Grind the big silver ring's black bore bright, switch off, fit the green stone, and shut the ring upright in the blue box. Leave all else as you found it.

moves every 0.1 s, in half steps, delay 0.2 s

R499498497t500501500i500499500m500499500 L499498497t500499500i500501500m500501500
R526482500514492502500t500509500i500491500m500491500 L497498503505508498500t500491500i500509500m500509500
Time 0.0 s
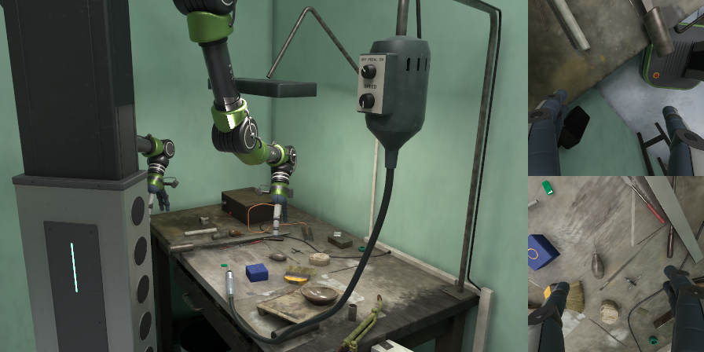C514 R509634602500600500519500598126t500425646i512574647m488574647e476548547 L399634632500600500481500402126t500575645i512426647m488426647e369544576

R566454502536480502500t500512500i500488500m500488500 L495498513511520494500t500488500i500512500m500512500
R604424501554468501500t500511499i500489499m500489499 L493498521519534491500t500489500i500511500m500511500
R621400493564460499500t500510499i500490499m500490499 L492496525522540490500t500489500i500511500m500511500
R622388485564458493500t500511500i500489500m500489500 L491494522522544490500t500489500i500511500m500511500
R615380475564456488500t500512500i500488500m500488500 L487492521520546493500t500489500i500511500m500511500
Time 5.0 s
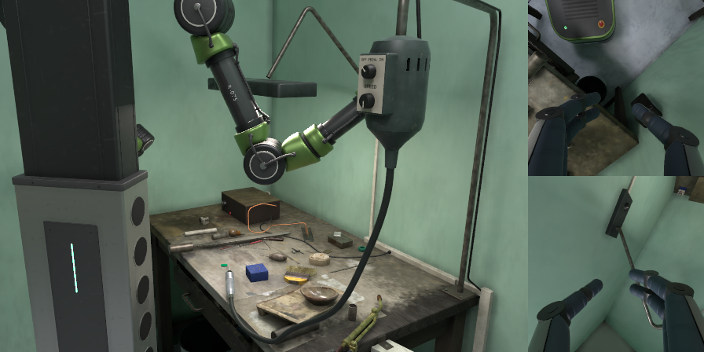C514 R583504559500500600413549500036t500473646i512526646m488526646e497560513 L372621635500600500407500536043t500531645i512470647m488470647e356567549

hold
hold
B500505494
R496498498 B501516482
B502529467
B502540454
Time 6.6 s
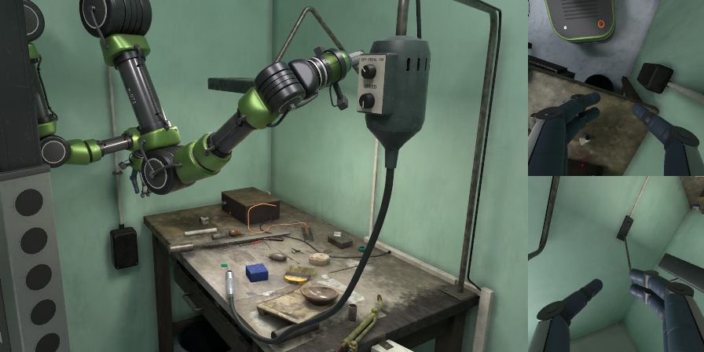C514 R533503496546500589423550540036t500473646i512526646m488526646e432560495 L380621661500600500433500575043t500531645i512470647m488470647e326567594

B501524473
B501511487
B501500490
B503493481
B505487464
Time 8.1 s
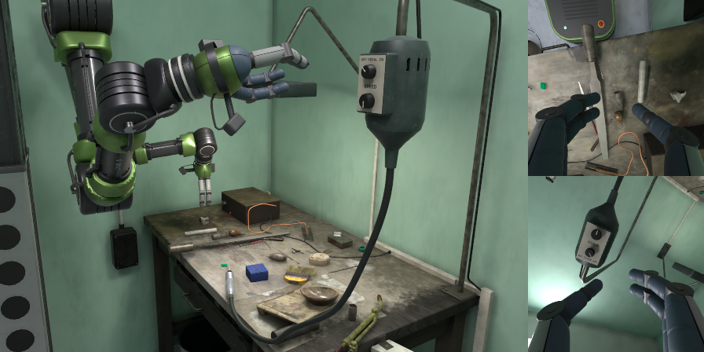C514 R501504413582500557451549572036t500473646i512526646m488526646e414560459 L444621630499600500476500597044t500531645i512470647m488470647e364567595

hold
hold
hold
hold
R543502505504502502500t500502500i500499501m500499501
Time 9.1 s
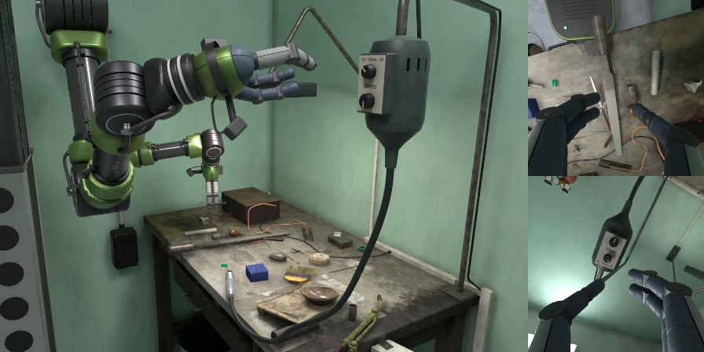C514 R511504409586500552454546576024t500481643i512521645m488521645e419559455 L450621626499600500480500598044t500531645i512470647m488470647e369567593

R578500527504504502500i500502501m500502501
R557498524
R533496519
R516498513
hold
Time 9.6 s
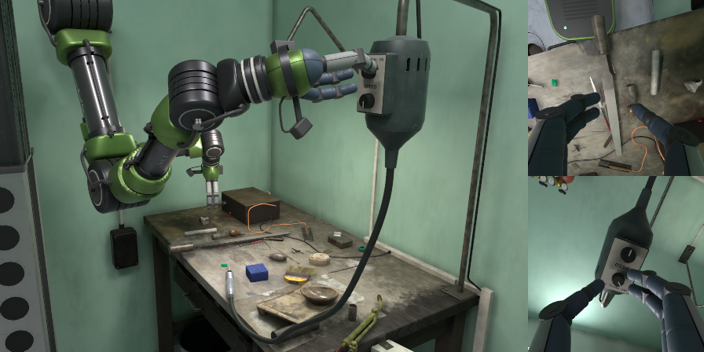C514 R530505414587500550455542579031t500475645i512524646m488524646e426557456 L450621626499600500480500598044t500531645i512470647m488470647e368567593

hold
hold
hold
R498496504t500504500i500495500m500495500
R500494504
R500494504500498500500t500504500i500495500m500495500
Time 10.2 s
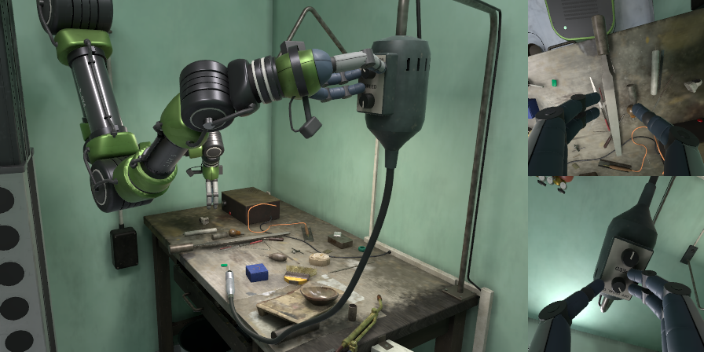C514 R531505415587500549455542579030t500476645i512523646m488523646e426557456 L450621626499600500480500598044t500531645i512470647m488470647e368567593

R500496504t500504500i500495500m500495500
Rt500504500i500495500
Rt500504500i500495500m500501500
Rt500504500i500495500m500501500
Rt500504500i500495500
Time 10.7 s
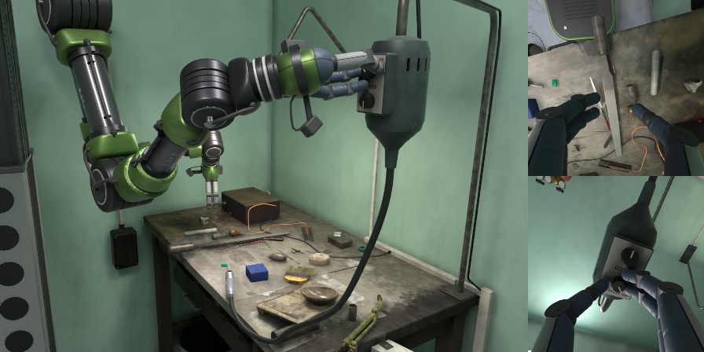C514 R531504415586500550454542578017t500483645i512515646m488519647e426557456 L450621626499600500480500598044t500531645i512470647m488470647e368567593

Rt500504500i500495500
R498498504t500504500i500495500
Rt500499500i500495500
R500498504504500502500t500499500i500494500
R500498504519500510500i500494500
R500498504541500522500t500504499i500497499m500498500
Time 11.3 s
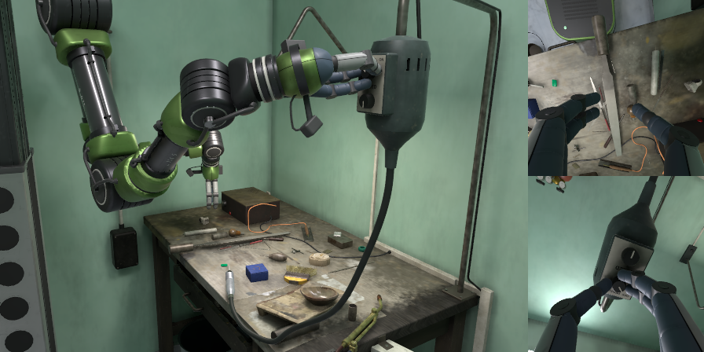C514 R531504415587500550454542579013t500485646i512510647m488520647e426557456 L450621626499600500480500598044t500531645i512470647m488470647e368567593

R500498504569500538500t500510496i500493496m500493498
R500498504591500552500t500516493i500489494m500488496
R500496504609502561500t500516492i500489494m500487495
R499496502615502566500t500515493i500491496
R499496502617502567500
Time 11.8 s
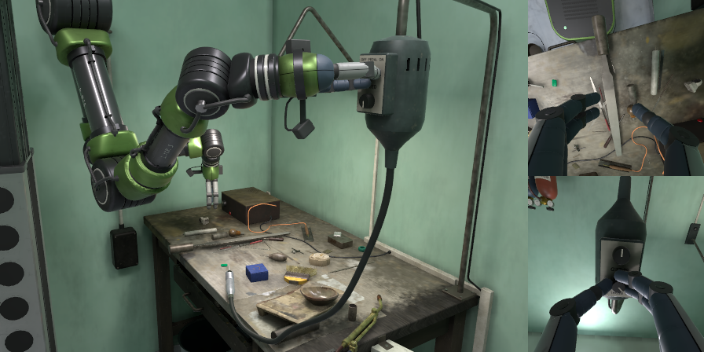C514 R531505415586500551449501586007t500488644i512505645m488518646e428556454 L450621626499600500480500598044t500531645i512470647m488470647e368567593

R500494500615502566500t500514494i500493497m500487496
R500494500608502563500
R501494498595502558500
R502494496577502548500i500491496m500487496
R502494494560502537500
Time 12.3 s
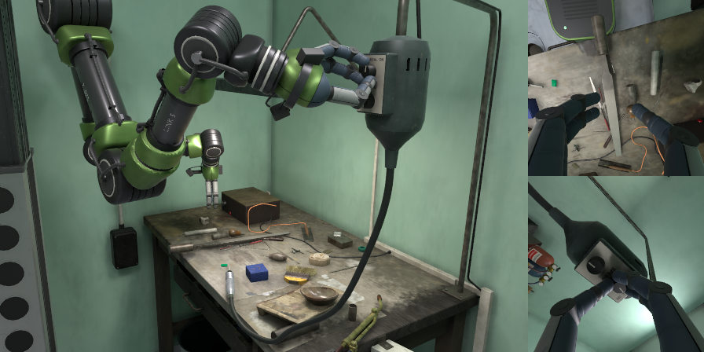C514 R531505416586499551464428560006t500489644i512504645m488519646e434550447 L449621626500600500480500598044t500531645i512470647m488470647e368567593

R502496494538502523500
R505496493521502513500
hold
hold
hold
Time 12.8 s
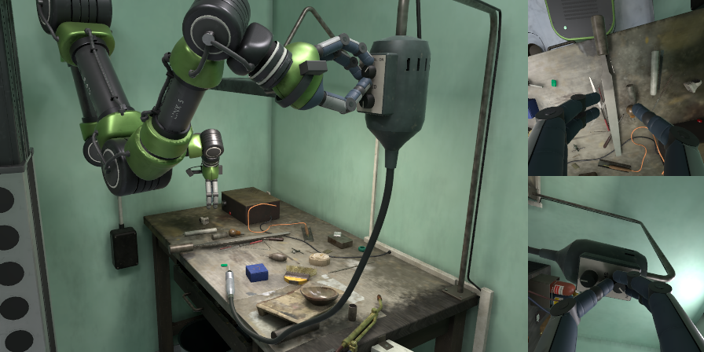C514 R530505417586500551485405526006t500488644i512505645m488519646e438545442 L449621626500600500480500598044t500531645i512470647m488470647e368567593

hold
Rt500511495i500493497m500491497
Rt500504498i500498499m500497499
Rt500499500i500501500m500501500
Rt500498500i500502500m500502500
Rt500497500i500503500m500503500
Rt500496500i500504500m500505500
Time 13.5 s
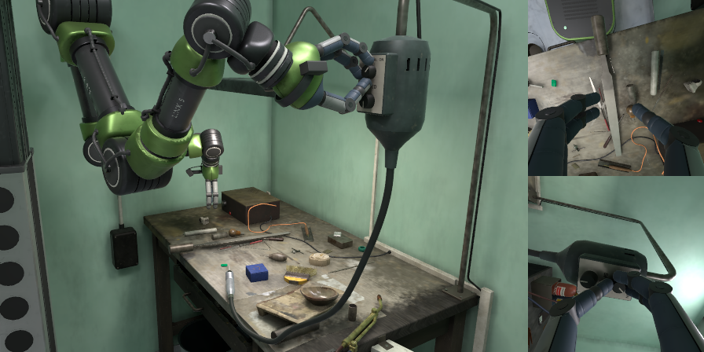C514 R530505417586500551485404525008t500487644i512505645m488519645e438545442 L449621626500600500480500598044t500531645i512470647m488470647e368567593

Rt500487501i500520501m500513501
Rt500484502i500524502m500515502
Rt500484502i500525502m500515502
Rt500485502i500512501m500511501
R497500503t500488501i500503500m500499500
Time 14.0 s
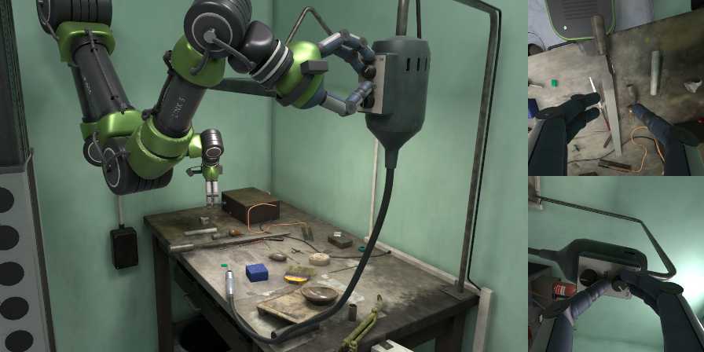C514 R531505416587500550486404525033t500478644i512524646m488531646e438544441 L450621626499600500480500598044t500531645i512470647m488470647e369567593

R483500499t500490501i500499501m500493500
R466500492i500498501m500490500
R446502479t500493501i500497500m500492499
R430508475500498500500i500496500m500495500
R420538494488492502500t500500501
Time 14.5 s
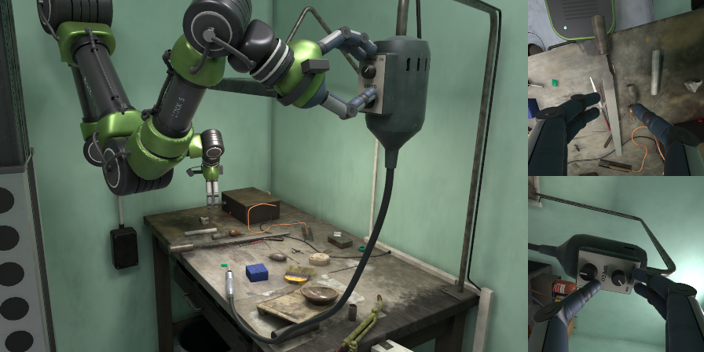C514 R530505414587500549485405526044t500469645i512530647m488530647e436545441 L450621626499600500480500598044t500531645i512470647m488470647e368567593

R421578523475482502500t500506500m500499500
R434610557464472504500t500508500
R453626580461466505500
R472628597462462508500
R485626607466460509500
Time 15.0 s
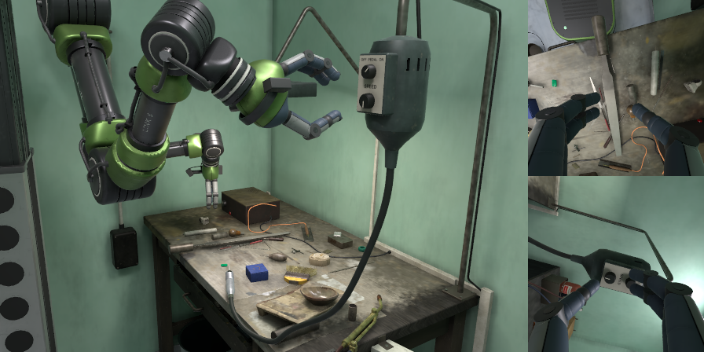C514 R516517417582508557484408536038t500471646i512526647m488526647e428552447 L449621626499600500480500598044t500531645i512470647m488470647e368567593

R496620611467458510500
R501618616470456509500
R505614620472456510500
R507612622474456511500
R508610625474456511500
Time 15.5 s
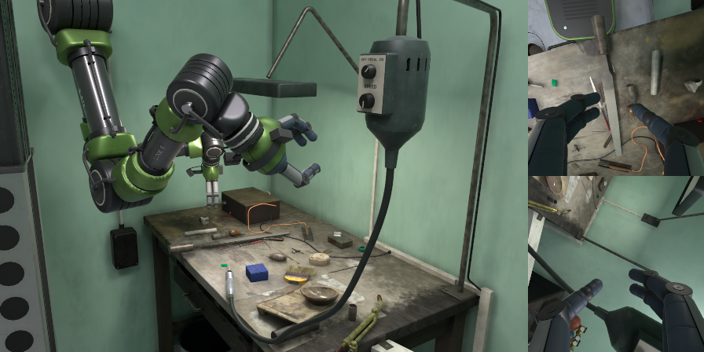C514 R514543438562528573476417551036t500473646i512526647m488526647e425559461 L450621626499600500480500598044t500531645i512470647m488470647e368567593

R506608629474454511500
R502608629475454509500
R497606629475454509500
R491606629475454509500
R486604631473454508500
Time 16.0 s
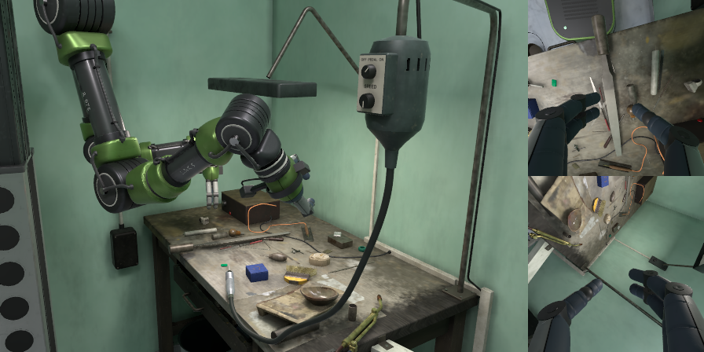C514 R515563461538543582466424556036t500473646i512526647m488526647e424562470 L450621626499600500480500598044t500531645i512470647m488470647e368567593

R479604630471452507500
R473606630472452505500
R466606627470450505500
R458606624470450505500
R451606620469448502500
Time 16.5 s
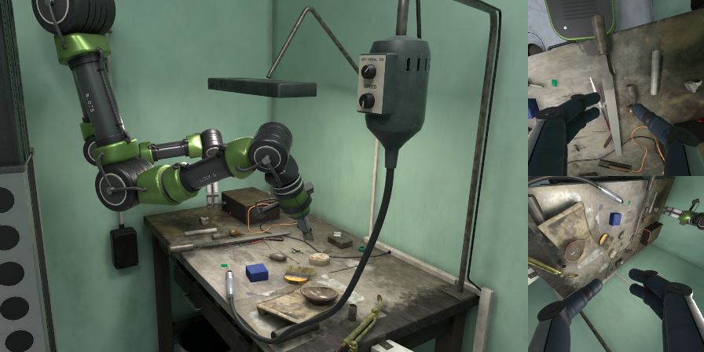C514 R511587489505561579450433555036t500473646i512526647m488526647e420565482 L450621626499600500480500598044t500531645i512470647m488470647e368567593

R444606617467446501500
R436608614464444498500
R430608609463442495500
R421610603461438490500
R415610597459436485500
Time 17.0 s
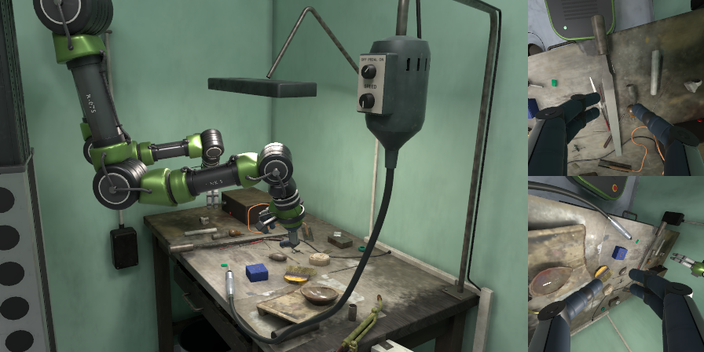C514 R501609512478577559432445547036t500473646i512526647m488526647e414566489 L450621626499600500480500598044t500531645i512470647m488470647e368567593

R411606586459432478500
R410602575460430472500
R416590560463430465500
R423578548468432458500
R437556532474436450500
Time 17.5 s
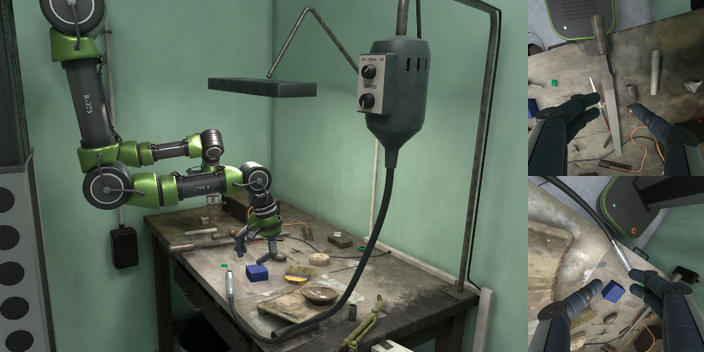C514 R484631529470593522409465523036t500473646i512526647m488526647e402567490 L450621626499600500480500598044t500531645i512470647m488470647e368567593

R450534520482442445500
R467516510492458457500
hold
hold
hold
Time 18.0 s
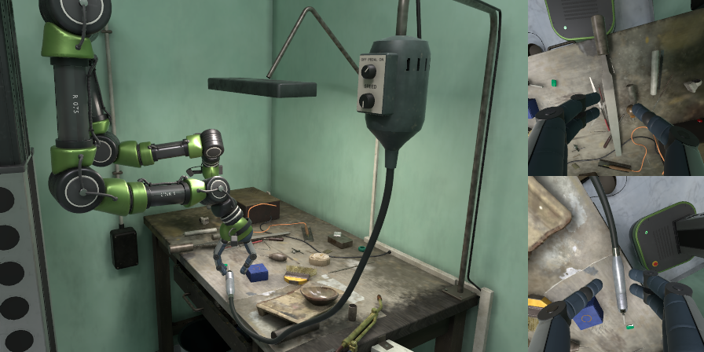C514 R474641534495600500401495490036t500473646i512526647m488526647e390567483 L450621626499600500480500598044t500531645i512470647m488470647e368567593

R500500500501500498500
hold
hold
hold
R491530516500504500500
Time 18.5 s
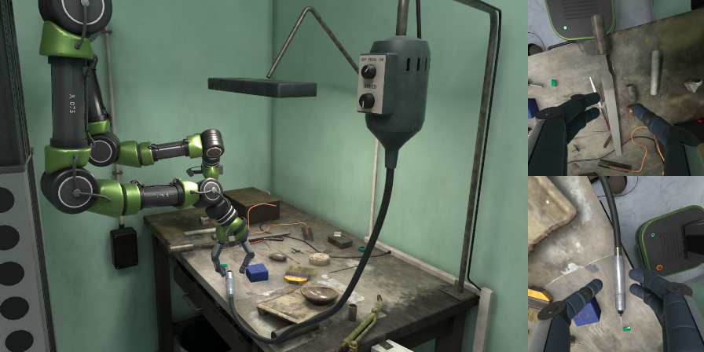C514 R474641535500600500401500486036t500473646i512526647m488526647e389567481 L450621626499600500480500598044t500531645i512470647m488470647e368567593

R486560529500508500500
R486576529
R490572518
R495558507500502500500
R497544501
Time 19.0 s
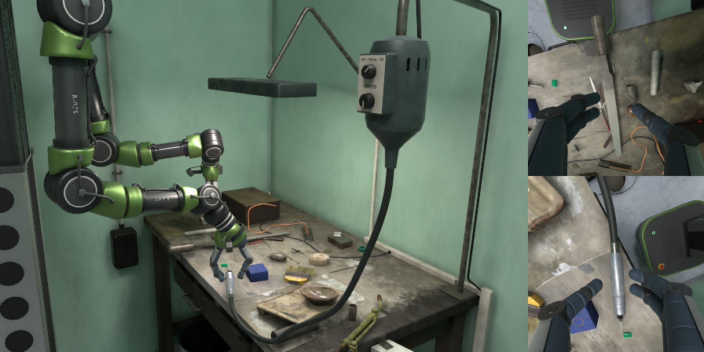C514 R472648538500600500401500489036t500473646i512526647m488526647e391567483 L450621626499600500480500598044t500531645i512470647m488470647e368567593

R497526501
hold
R498504499
hold
hold
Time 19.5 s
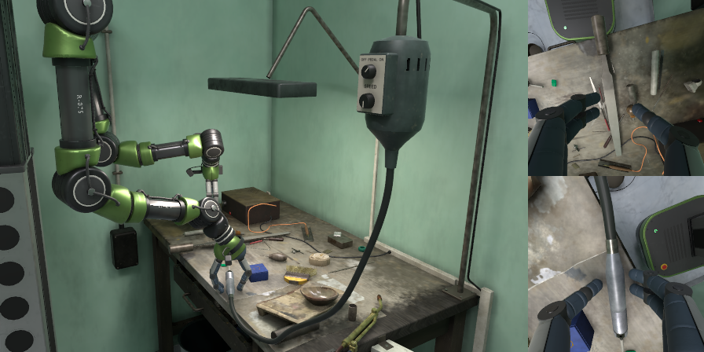C514 R472657539500600500400500490036t500473646i512526647m488526647e394567485 L450621626499600500480500598044t500531645i512470647m488470647e368567593

hold
hold
hold
R501498498
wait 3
Rt500505500i500495500m500496500
Rt500506500m500495500
R498500499t500506500i500495500m500495500
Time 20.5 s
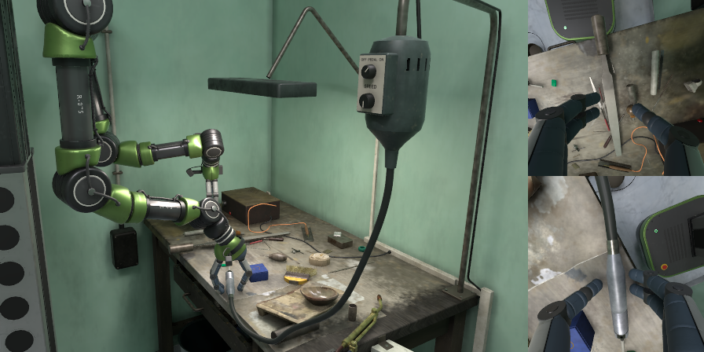C514 R472657538500600500400500490034t500474646i512525647m488525646e394567485 L450621626499600500480500598044t500531645i512470647m488470647e368567593

Rt500506500i500495500m500495500
Rt500506500i500495500m500495500
Rt500502499i500494500m500495500
Rt500508497i500495498m500495498
Rt500520491i500486494m500486495
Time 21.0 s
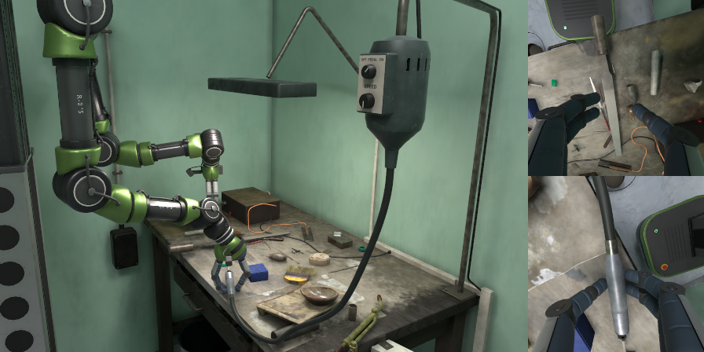C514 R472657538500600500400500490022t500480646i512519647m488520647e394567485 L450621626499600500480500598044t500531645i512470647m488470647e368567593

Rt500531483i500478489m500478490
Rt500532482i500475489m500475489
hold
Ri500474488m500474488
R498496499t500530484 L498502506500502500500
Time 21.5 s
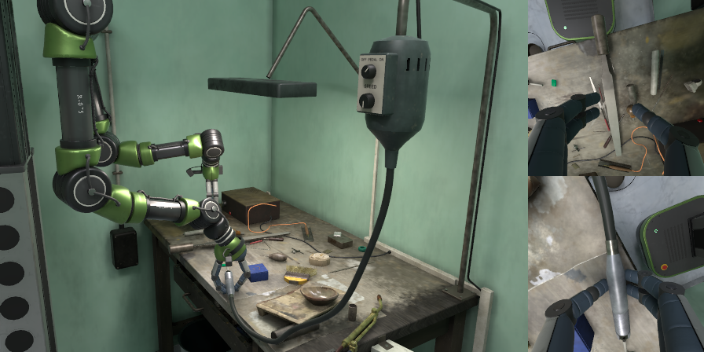C514 R472657538500600500400500490018t500483644i512518646m488519646e394567485 L450621626499600500480500598044t500531645i512470647m488470647e368567593

R498490499 L492512529500508500500
R498480499 L486526557500516500500
R502458496 L481536581500522500500
R504440491503502499500 L480542594501526498500
R512434472509504499500 L479542595501526498500
R521442455515506500500 L479544595501526498500
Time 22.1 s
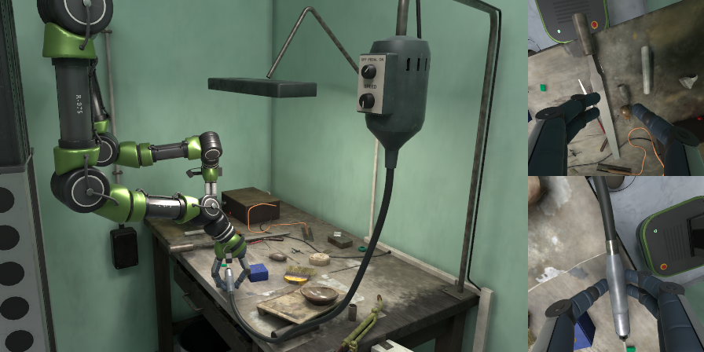C514 R472653538500600500400500490018t500483644i512518646m488519646e393567484 L448626637499600500490500600044t500531645i512470647m488470647e367567594

R529452436521508502500 L479542595503526499500
R536460431523510501500 L479542595503526499500
R538462425523510501500 L479542595503528499500
R537464429522510499500 L479542595501528498500
R526472448516508498500 L479542595501526498500
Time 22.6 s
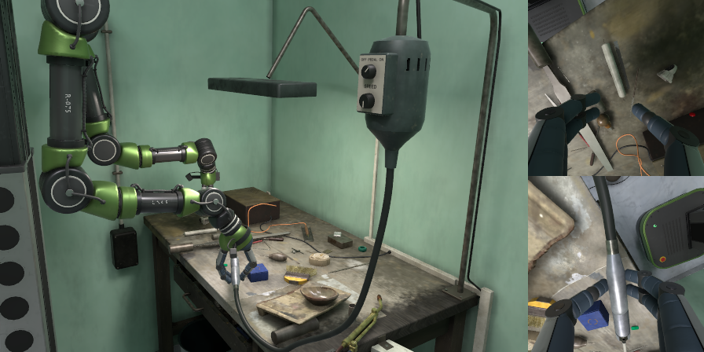C514 R477644529499599512400499495018t500483644i512518646m488519646e387567482 L444634654499600500507500600044t500531645i512470647m488470647e367567596

R513484471 L479542595501526498500
R503492488 L478542597503526499500
L480540592503524499500
L484528567503518499500
hold
